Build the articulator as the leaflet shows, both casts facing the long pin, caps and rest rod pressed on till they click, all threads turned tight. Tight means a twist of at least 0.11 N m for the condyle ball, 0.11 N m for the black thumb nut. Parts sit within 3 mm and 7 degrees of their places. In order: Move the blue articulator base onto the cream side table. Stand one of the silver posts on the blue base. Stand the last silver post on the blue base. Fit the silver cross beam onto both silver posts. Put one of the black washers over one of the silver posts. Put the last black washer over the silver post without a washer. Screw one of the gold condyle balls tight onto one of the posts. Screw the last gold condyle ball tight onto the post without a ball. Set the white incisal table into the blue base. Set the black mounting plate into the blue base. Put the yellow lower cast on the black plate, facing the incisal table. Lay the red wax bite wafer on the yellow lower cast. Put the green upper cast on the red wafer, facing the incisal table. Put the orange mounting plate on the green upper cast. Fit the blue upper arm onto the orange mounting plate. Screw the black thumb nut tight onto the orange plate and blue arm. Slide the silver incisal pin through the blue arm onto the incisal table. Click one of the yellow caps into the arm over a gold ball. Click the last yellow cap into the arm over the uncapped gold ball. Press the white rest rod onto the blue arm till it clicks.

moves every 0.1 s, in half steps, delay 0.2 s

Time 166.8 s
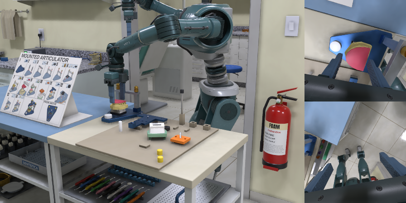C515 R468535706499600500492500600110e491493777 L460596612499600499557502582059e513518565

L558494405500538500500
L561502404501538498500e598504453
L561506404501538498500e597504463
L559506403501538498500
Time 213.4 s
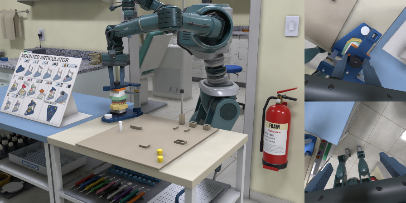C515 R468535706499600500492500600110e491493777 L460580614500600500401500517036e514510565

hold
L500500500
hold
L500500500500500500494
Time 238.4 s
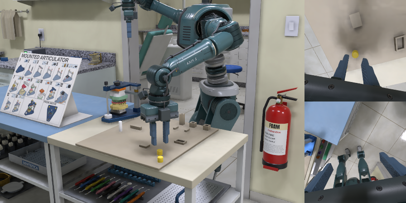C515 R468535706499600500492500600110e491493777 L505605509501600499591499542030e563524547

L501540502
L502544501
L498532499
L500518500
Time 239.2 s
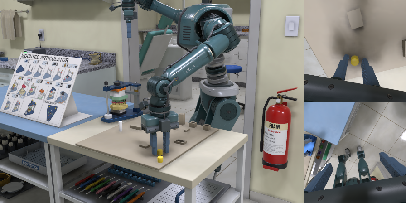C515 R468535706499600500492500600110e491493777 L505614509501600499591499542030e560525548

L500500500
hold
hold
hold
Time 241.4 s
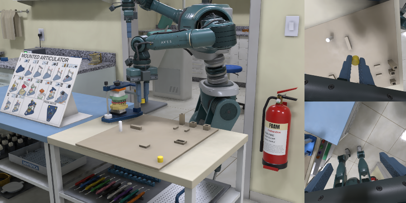C515 R468535706499600500492500600110e491493777 L488587575500600499591500542017e559523548

L475472601e420492515
L475472601e416494520
L474470599e416490529
L476470599e414488534
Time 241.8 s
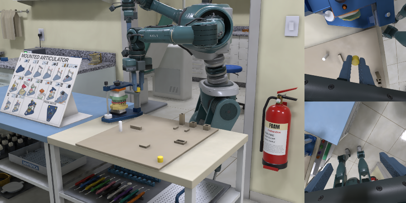C515 R468536706499600500492500600110e491493777 L483581597500600499591500542017e543522550

L474472599
L466474598
L453478590
L435486576
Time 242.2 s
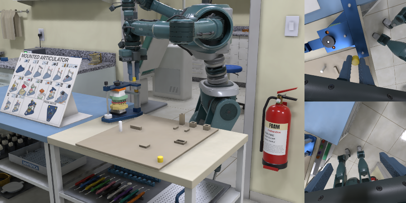C515 R468535706499600500492500600110e491493777 L477574618500600499591500542017e524520557

L423498560
L433514540
L454522521e472506529
L477518508e487502515
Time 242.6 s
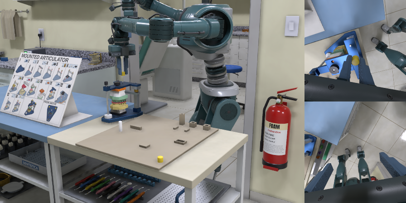C515 R468535706499600500492500600110e491493777 L463572634501600499591500542017e507519571

hold
hold
hold
L500506500
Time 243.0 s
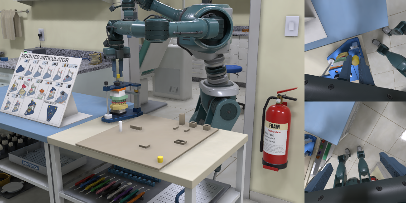C515 R468536706499600500492500600110e491493777 L459575635500600499591500542017e503520575

L498512499
L498514499500498500500
L501514498
L501514498
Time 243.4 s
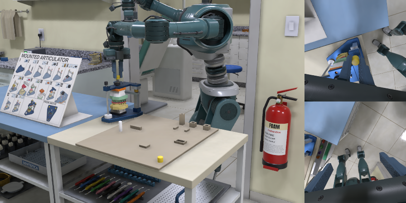C515 R468535706499600500492500600110e491493777 L458577635500600499591500542017e503520575

L500516500
L500516500
L500518500
hold
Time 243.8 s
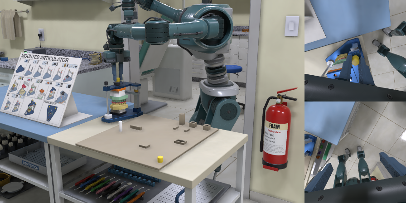C515 R468535706499600500492500600110e491493777 L458579635500600499590501543017e503522575

hold
L500504500
L501494498
L500492500
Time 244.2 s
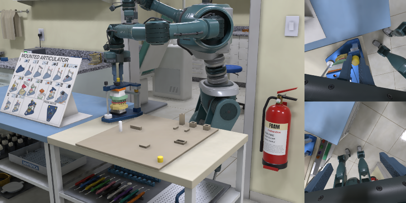C515 R468535706499600500492500600110e491493777 L459580635500600499590501543017e503522575

hold
hold
L500498500
hold
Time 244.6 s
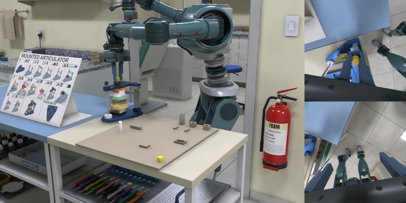C515 R468535706499600500492500600110e491493777 L459579635500600499590500543017e503522575

hold
L500502500
L500504500500500500510
L500504500
hold
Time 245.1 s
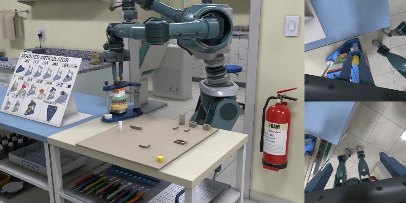C515 R468535706499600500492500600110e491493777 L459579635500600499590500543017e503522575

hold
hold
hold
hold
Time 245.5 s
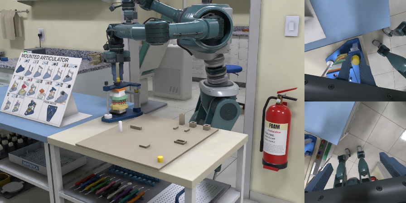C515 R468535706499600500492500600110e491493777 L459580635500600499590500543024e503522575

hold
L501478498
L502454492
L512444468
L521450439e542472459
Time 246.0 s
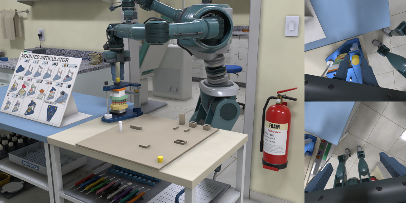C515 R468535706499600500492500600110e491493777 L459578635500600499590500543027e503521575

L528476415
L532504403500502500503
L532522401
L532526401
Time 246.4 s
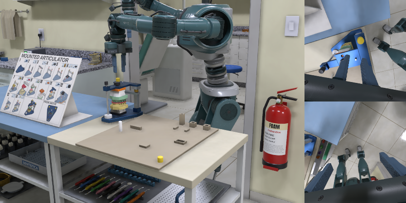C515 R468536706499600500492500600110e491493777 L462568623500600499590501543027e511517567

L532526403
L532526403
L532524403
L532526401
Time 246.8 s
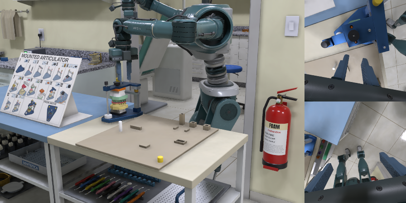C515 R468535706499600500492500600110e491493777 L469573602500600500591501542030e528520555

L532526401
L532526401
L532524401
L532526403
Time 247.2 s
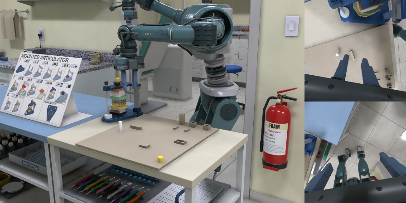C515 R468535706499600500492500600110e491493777 L476579581500600500591500542030e545523549

L532526401
L532526401
L532524403
L532524403
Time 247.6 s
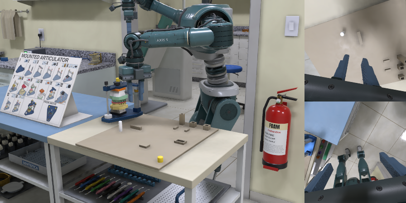C515 R468535706499600500492500600110e491493777 L484585560500600499591500542030e557523548

L532526401
L532526401
L532526401
L532526401
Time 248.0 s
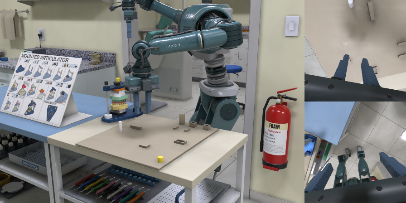C515 R468535706499600500492500600110e491493777 L491590538500600500591500542030e564523547

L531526401
L530526403
L532528403
L530532409
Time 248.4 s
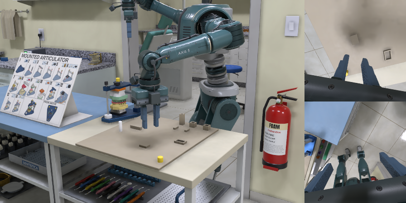C515 R468535706499600500492500600110e491493777 L498596517501600500591500542030e564523547

L521534431e458508502
L514534456e464508501
L505520478e479506502
L500508492e490504499
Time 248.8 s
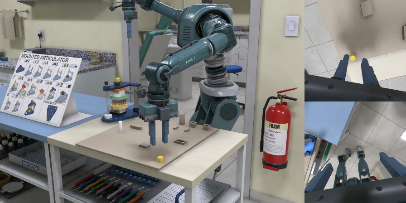C515 R468535706499600500492500600110e491493777 L504602499501600500591499542030e557526548

hold
hold
L499520502
L500540500
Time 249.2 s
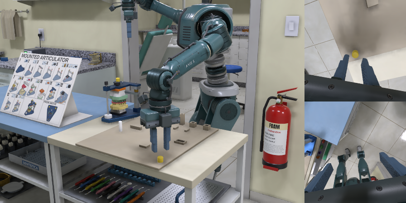C515 R468535706499600500492500600110e491493777 L505605496501600499591500542030e553526548

L500544500
L500534500
L500518500
hold
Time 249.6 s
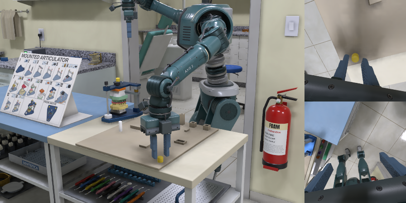C515 R468535706499600500492500600110e491493777 L505611496501600499591500542030e551528549

hold
L500498500500500500470
hold
hold
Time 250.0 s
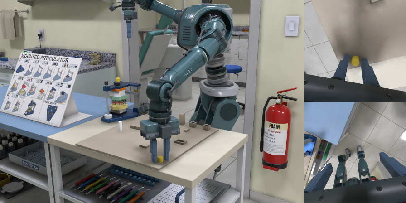C515 R468535706499600500492500600110e491493777 L505613496501600499591500542030e550529549

hold
hold
hold
L500480506
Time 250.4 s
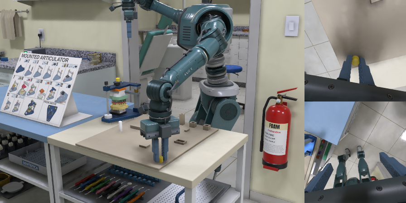C515 R468535706499600500492500600110e491493777 L505613496501600499591500541017e550529549

L499458518
L492448548
L485450577
L479458594
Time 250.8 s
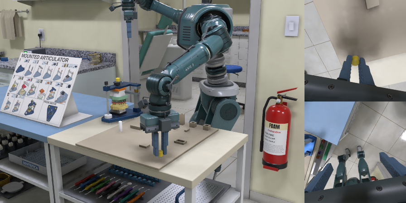C515 R468535706499600500492500600110e491493777 L504608499501600499591500542017e553527548

L480466599
L480472600
L481472603
L480472605
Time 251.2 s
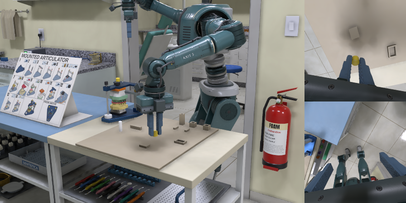C515 R468535706499600500492500600110e491493777 L500599518500600498591500542017e566523548

L481474603
L479474602
L480474600
L480472600
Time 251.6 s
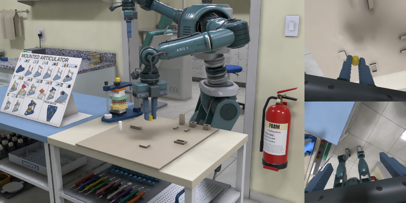C515 R468535706499600500492500600110e491493777 L496593540500600498591501542017e569522548

L481472603
L482472601
L480474600501500498500
L480474600
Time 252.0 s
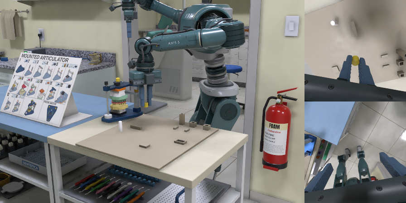C515 R468535706499600500492500600110e491493777 L492587562500600499591501542017e565522548

Re500500500 L480474600e440496505
L480472600e435490507
L480470600
L481474603
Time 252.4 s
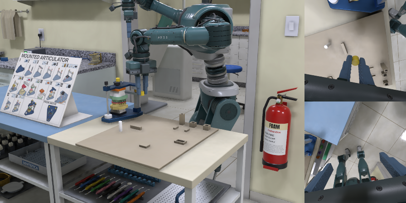C515 R468535706499600500492500600110e491493777 L487581584500600499591500542017e554523548

L480474600
L480476600
L481480597e415486537
L485494577502500501500
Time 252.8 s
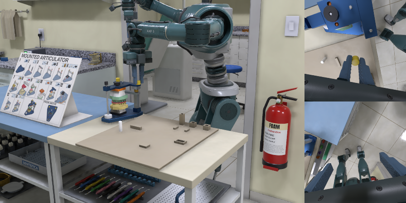C515 R468535706499600500492500600110e491493777 L483575606500600499591500542017e537521552

L490506553
L496510528
hold
hold
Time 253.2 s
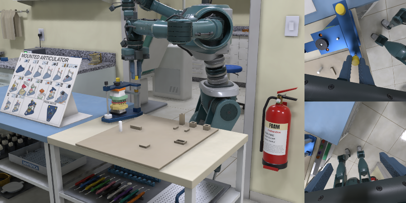C515 R468535706499600500492500600110e491493777 L480575621500600499591500542017e523520558

hold
L499506498
L499512498
L498514499
L500514500
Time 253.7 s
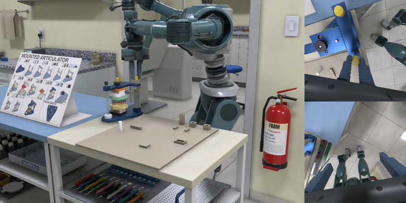C515 R468535706499600500492500600110e491493776 L480576621500600500591500542017e522520559

L500516500
L501518498
L500520500
L500518500
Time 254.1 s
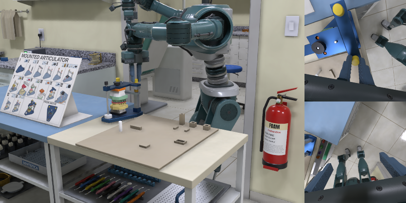C515 R468535706499600500492500600110e491493776 L480578621500600500591500542017e522521559

L500518500
hold
hold
hold
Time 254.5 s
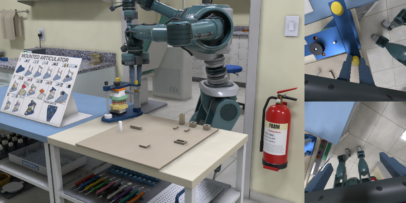C515 R468535706499600500492500600110e491493776 L480580621500600500591501542017e522522559

L501502498
L501494498
hold
L500494500
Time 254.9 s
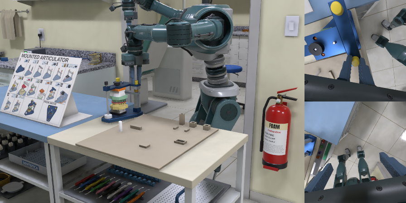C515 R468536706499600500492500600110e491493777 L480580620500600500591500542017e522522559

hold
hold
hold
L500500500
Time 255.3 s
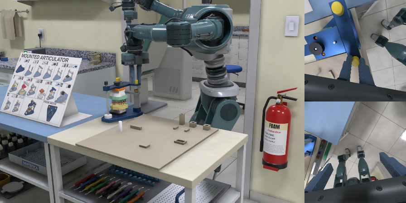C515 R468535706499600500492500600110e491493776 L480580620501600500591500542017e522522559

L500502500499500502510
hold
hold
hold
hold
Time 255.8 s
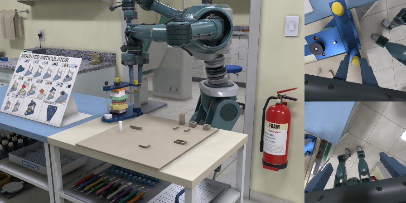C515 R468535706499600500492500600110e491493776 L480580620500600499591500542027e522522559

hold
L499478498
L498458487
L490470451
L480500414
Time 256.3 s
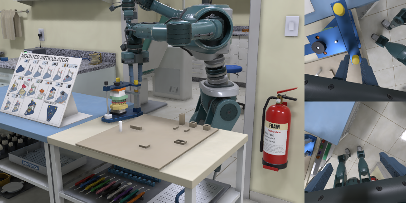C515 R468535706499600500492500600110e491493776 L479577620500600499591500542027e522522559

L477524399
L475538398e548506479
L476542401
L476542401
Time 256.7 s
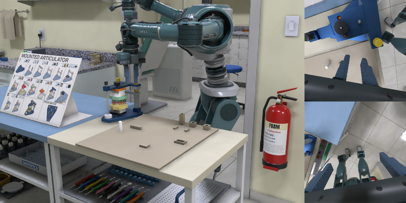C515 R468535706499600500492500600110e491493777 L476578602500600500591500542027e531522554

L477544399
L476544401
L478552408
L481560419
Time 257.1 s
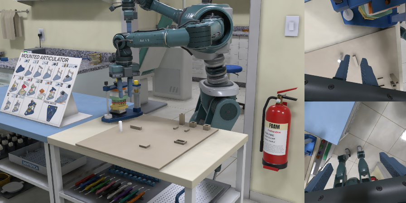C515 R468535706499600500492500600110e491493777 L471587581501600500591500542027e538524551

L486562443
L492554470
L497532491
hold
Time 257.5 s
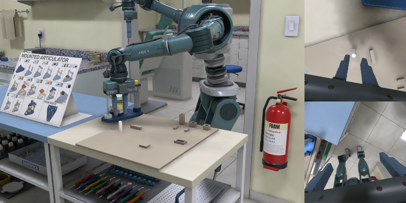C515 R468535706499600500492500600110e491493777 L467599566501600499591500542027e539527551

hold
hold
L499520502
L499538502500502500500e491504503
